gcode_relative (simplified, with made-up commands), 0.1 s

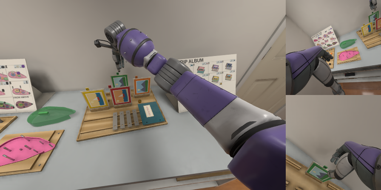R 744 -193 203, 3 -1 -100, 96 -29 3, 26, tips 15 26 124, 21 67 125, 4 68 125, -13 68 121. L 290 379 362, 0 0 -100, -100 0 0, 96, tips 15 12 123, 21 -106 124, 4 -106 125, -13 -107 122. Base. Head -29 39. Camera 177 -42 451, 68 -38 -63, -49 -87 0

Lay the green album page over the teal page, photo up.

T1 G91 G1 X0.4 Y-0.3 Z-5.4 A0.0 B0.0 C0.0 S26.1
